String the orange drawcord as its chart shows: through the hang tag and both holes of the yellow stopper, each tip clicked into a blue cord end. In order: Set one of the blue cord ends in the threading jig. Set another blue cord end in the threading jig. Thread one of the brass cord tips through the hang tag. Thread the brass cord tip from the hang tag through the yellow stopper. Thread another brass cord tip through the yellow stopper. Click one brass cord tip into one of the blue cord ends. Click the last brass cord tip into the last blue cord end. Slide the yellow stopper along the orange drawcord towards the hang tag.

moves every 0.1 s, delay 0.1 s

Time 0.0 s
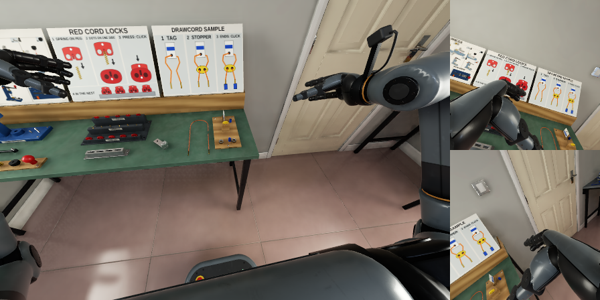C549 R557557354431555547564515576096t517487622i529606624m506607625r482607621e612591263 L405541339573555541546505411096t517513622i529394624m506393625r482393621e389596254 E490549

hold
R500498500 L500498500
R500493500e500493500 L500493500e500493500
R500486500e500486499 L500486500e500486499
R500480499e500480499 L500480499e500480499
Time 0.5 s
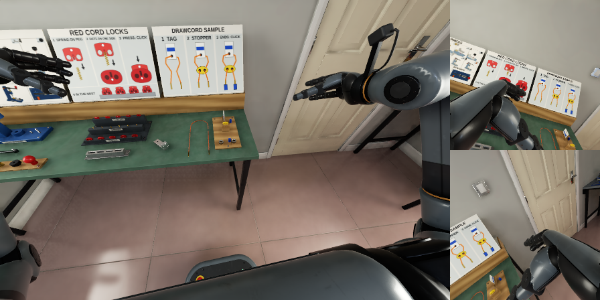C549 R557557354431555547563515576096t517487622i529606624m506607625r482607621e613590263 L405541339573555541546505411096t517513622i529394624m506393625r482393621e389596254 E490549

R500476499e501477502 L500476499e499477501
R500474500e501476503 L500474500e498476503
R500477501e500478502 L500477500e499478502
R500480500e500480500 L500480500e500480500
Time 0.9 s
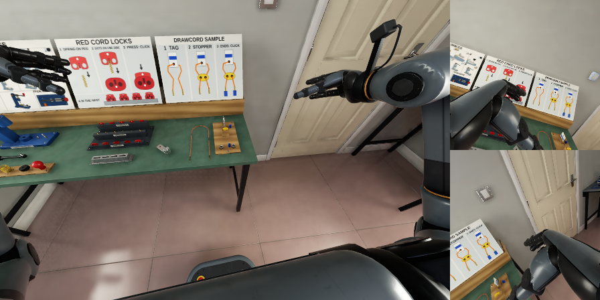C549 R557555354431555547563515576096t517487622i529606624m506607625r482607621e613591264 L405539339573555541546505411096t517513622i529394624m506393625r482393621e388596255 E490549

R500480500e500480500 L500480500e500480500
R500479499e500480500 L500479500e500479500
R500479500e500479499 L500479500e500479500
R500479500e500479499 L500479500e500479500
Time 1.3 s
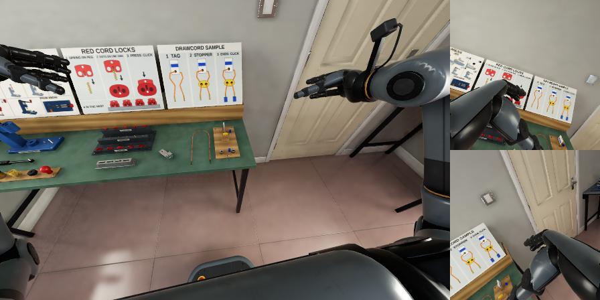C549 R557555354431555547563515576096t517487622i529606624m506607625r482607621e613591264 L405539339573555541546505411096t517513622i529394624m506393625r482393621e388596255 E490549

R500480500e500480499 L500480500e501480499
R500480500e500480499 L500479499e500479500
R500480500e500480499 L500480499e500480500
R500480500e500480500 L500480500e500480500
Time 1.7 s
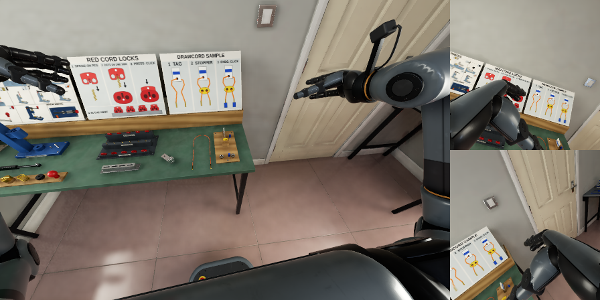C549 R557555354431555547563515576096t517487622i529606624m506607625r482607621e613590264 L405540339573555541546505411096t517513622i529394624m506393625r482393621e388595255 E490549

R500484500e499483498 L500484500e501483498
R500490500e498488496 L500490500e502488497
L500496500
hold
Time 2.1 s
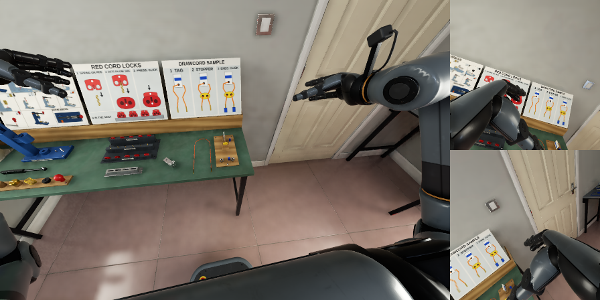C549 R557557354431556547564515576096t517487622i529606624m506607625r482607621e612591263 L405542339573555541546505411096t517513622i529394624m506393625r482393621e389597254 E490549

hold
hold
hold
B501500501
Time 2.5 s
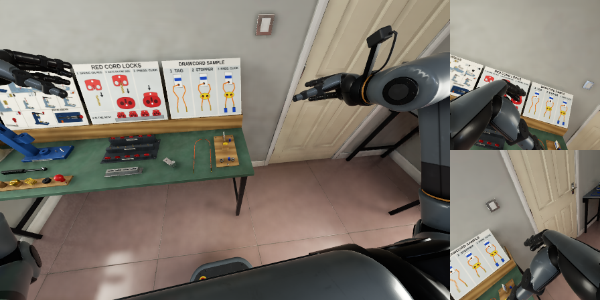C549 R557557354431556547563515576096t517487622i529606624m506607625r482607621e612591263 L405541339573555541546505411096t517513622i529394624m506393625r482393621e389596254 E490549

B504500507
B509500516
B516500528
R497500503 L498501502 B522501538
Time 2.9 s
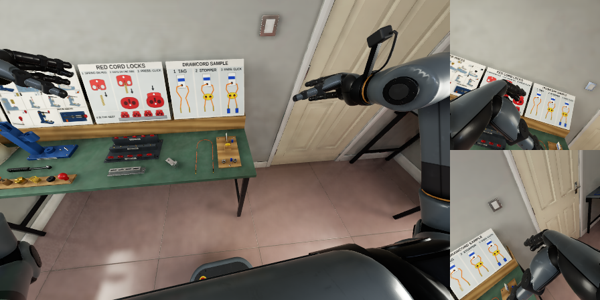C549 R557557354431555547563515576096t517487622i529606624m506607625r482607621e612591264 L405541339573555541546505411096t517513622i529394624m506393625r482393621e388596255 E490549

L497502502 B528501548
B533502555
B537502561
L499500500 B540503568
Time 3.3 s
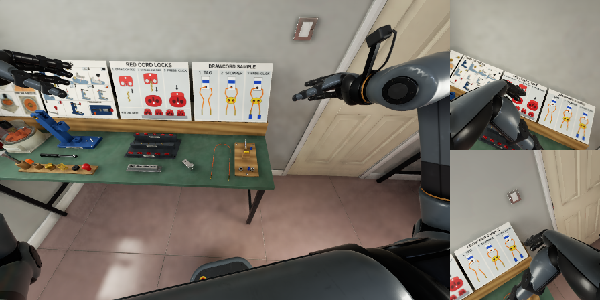C549 R557557354431555547563515576096t517487622i529606624m506607625r482607621e612591263 L404541339573555541546505411096t517513622i529394624m506393625r482393621e388596254 E490549

B544503573
R498500501 L498500500 B546503576
B548504578
B549504581
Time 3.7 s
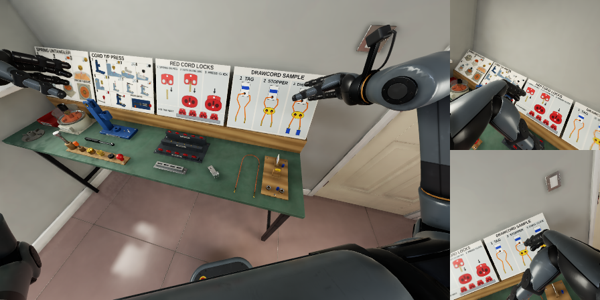C549 R557557355431555547563515576096t517487622i529606623m506607625r482607621e612590263 L404541338573555541546505411096t517513622i529394624m506393625r482393621e388596253 E490549

B549504580
B547504577
B545504575
B543503571
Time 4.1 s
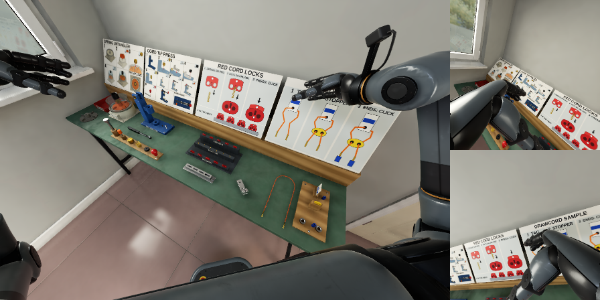C549 R557557355431556547563515576096t517487622i529606623m506607625r482607621e614590257 L404541338573555541546505411096t517513622i529394624m506393625r482393621e390596254 E490549

B540503564
B537502559
B532502552
R501499498 B526502543
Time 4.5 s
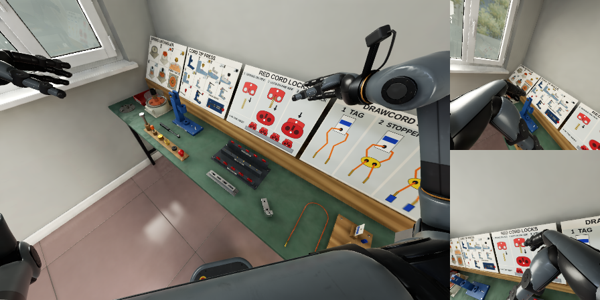C549 R557557354431556547563515576096t517487622i529606623m506607625r482607621e613590263 L404541338573555541546505411096t517513622i529394624m506393625r482393621e389596253 E490549

L501499498 B521501534
B515501523
L502499499 B509501514
R503500498 L503499500
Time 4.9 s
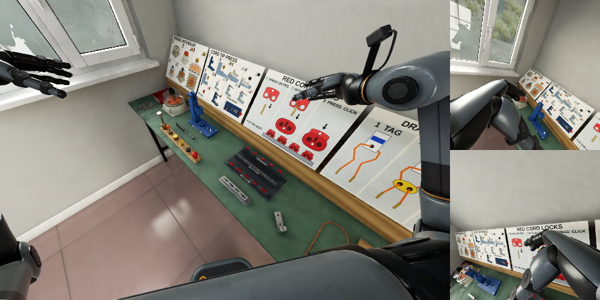C549 R557557354431556547564515576096t517487622i529606623m506607625r482607621e613590263 L404542339573555541546505411096t517513622i529394624m506393625r482393621e389596253 E490549

B500501498
B498501490
B498501482
R500500500 B498501474
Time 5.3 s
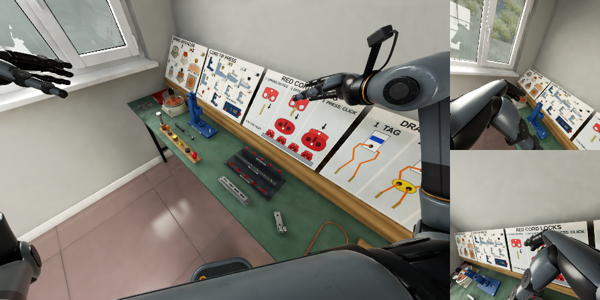C549 R557557354431556547563515576096t517487622i529606623m506607625r482607621e612591264 L405541339573555541546505411096t517513622i529394624m506393625r482393621e389596253 E490549

R501500500 L501500501 B499501467
B498501461
B497501455
R501500499 L501499499 B497501449
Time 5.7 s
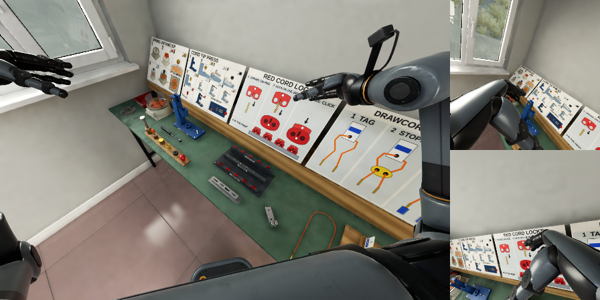C549 R557557354431556547563515576096t517487622i529606623m506607625r482607621e613591262 L405541339573555541546505411096t517513622i529394624m506393625r482393621e389596253 E490549

L501499499 B497501443
B497501438
L501500501 B497501433
R501500500 B497501429
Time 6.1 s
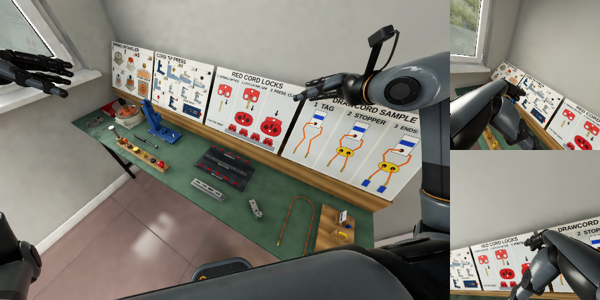C549 R558557354431556547563515576096t517487622i529606623m506607625r482607621e613591262 L405541339573555541546505411096t517513622i529394623m506393625r482393621e389596254 E490549

B496501425
B496501422
B496501420
R500500499 B496501418
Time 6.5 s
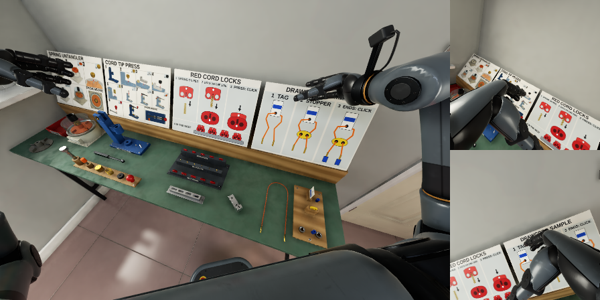C549 R558557354431555547563515576096t517487622i529606623m506607625r482607621e612591263 L405541339573555541546505411096t517513622i529394624m506393625r482393621e389596254 E490549

B496501416
L500500500 B496501416
B496501416
B496502416
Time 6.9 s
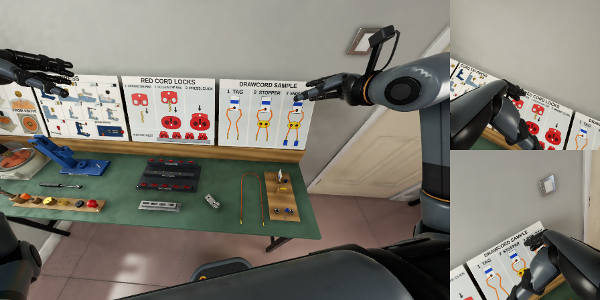C549 R558557354431556547563515576096t517487622i529606623m506607625r482607621e612591262 L405541339573555541546505411096t517513622i529394624m506393625r482393621e389596254 E490549

B496502417
B496502419
B497502422
B497502425
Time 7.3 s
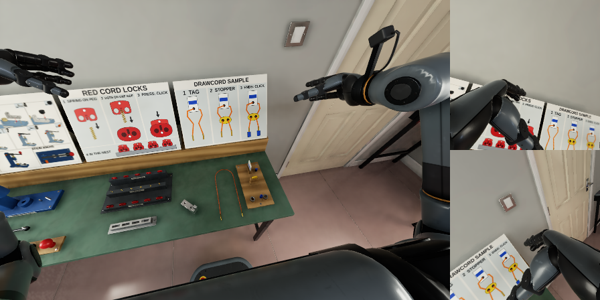C549 R558557354431555547563515576096t517487622i529606623m506607625r482607621e612591262 L405541339573555541546505411096t517513622i529394623m506393625r482393621e389596254 E490549

B497502428
B497502431
B497502436
B498502441
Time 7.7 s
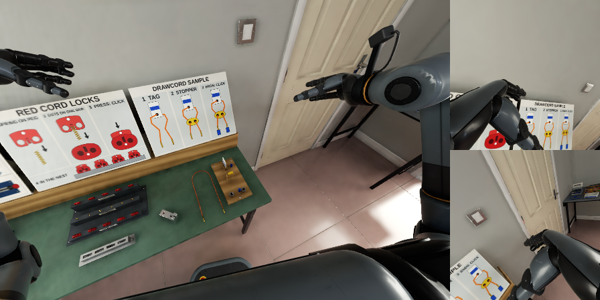C549 R558557354431555547563515576096t517487622i529606623m506607625r482607621e612591262 L405541339573555541546505411096t517513622i529394624m506393625r482393621e389596254 E490549

L499500499 B498502447
B498502452
B498502458
R499499500 B499502465
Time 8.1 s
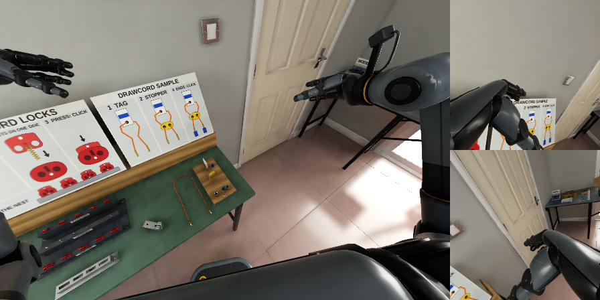C549 R558557354431555547563515576096t517487622i529606623m506607625r482607621e612591262 L405541339573555541546505411096t517513622i529394624m506393625r482393621e389596254 E490549

B499502472
L499500500 B499502478
B499502485
R498500500 L498500499
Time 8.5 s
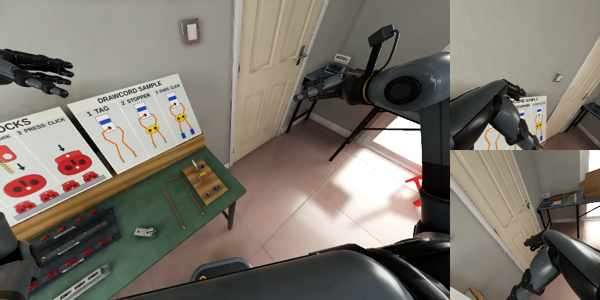C549 R557557354431555547563515576096t517487622i529606623m506607625r482607621e612591263 L405541339573555541546505411096t517513622i529394623m506393625r482393621e389596254 E490549

hold
hold
hold
hold
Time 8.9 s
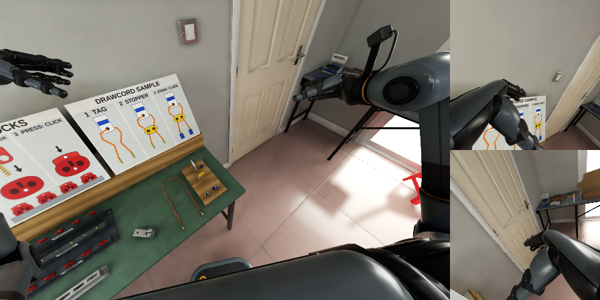C549 R557557354431556547563515576096t517487622i529606623m506607625r482607621e613591263 L405541339573555541546505411096t517513622i529394624m506393625r482393621e389596254 E490549

hold
hold
hold
B500500500
E512500
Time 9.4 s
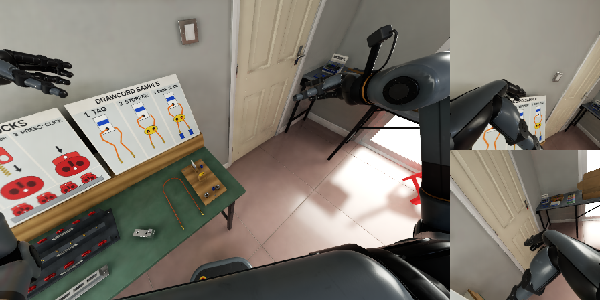C549 R557557354431556547563515576096t517487622i529606623m506607625r482607621e613591263 L405541339573555541546505411096t517513622i529394624m506393625r482393621e389596254 E490549

E538500
E568499
E587499
E584499
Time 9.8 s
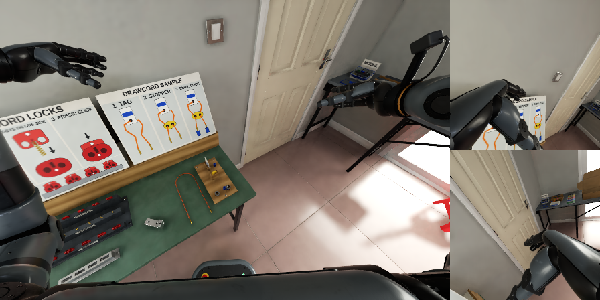C549 R583557338443555561579515560096t517487622i529606623m506607625r482607621e617591236 L431541357580555524525505403096t517513622i529394623m506393625r482393621e396596278 E503549

E560499
hold
hold
hold
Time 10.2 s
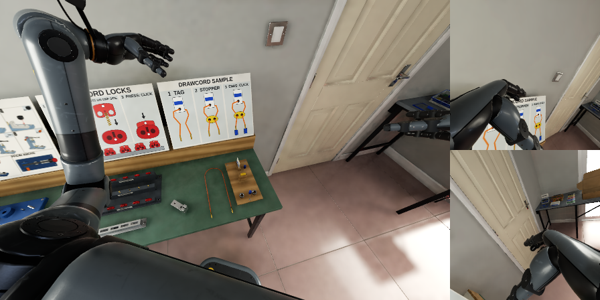C549 R603557318457556571589515542096t517487622i529606623m506607625r482607621e615591212 L458541368583555507505505400096t517513622i529394624m506393625r482393621e408596297 E515549

hold
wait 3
Lm500504500
Lm500524498r501516502
Lm500550481r504543493
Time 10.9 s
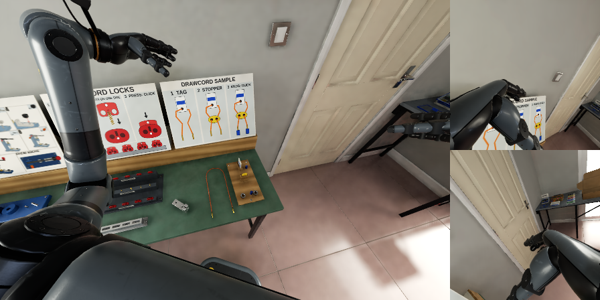C549 R603557318457556571590515542096t517487622i529606623m506607625r482607621e615591212 L459541368583555506504505400096t517513622i529394624m506401625r482397622e408596298 E515549

Li500501500m500554457r505561466
Lm500534458r503546449
Lm500512475r501521459
hold
